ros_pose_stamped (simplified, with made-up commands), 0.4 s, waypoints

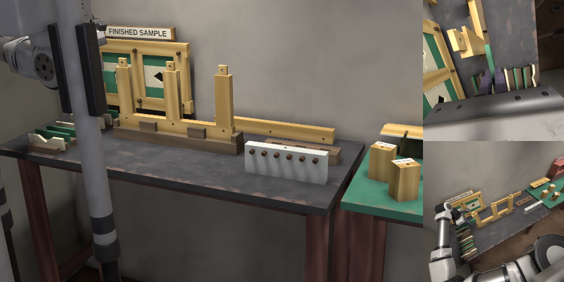R 666 254 228, 1 -24 -97, -100 -1 -1, 8. Base. Camera -643 -821 630, 82 43 -37, 45 -89 -4
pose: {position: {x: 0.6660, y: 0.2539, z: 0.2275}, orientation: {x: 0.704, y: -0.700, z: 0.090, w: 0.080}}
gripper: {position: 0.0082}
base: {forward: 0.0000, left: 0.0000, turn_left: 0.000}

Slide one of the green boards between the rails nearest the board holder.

pose: {position: {x: 0.6893, y: 0.1153, z: 0.3130}, orientation: {x: 0.704, y: -0.700, z: 0.091, w: 0.082}}
gripper: {position: 0.0005}
base: {forward: -0.0001, left: -0.0001, turn_left: 0.000}
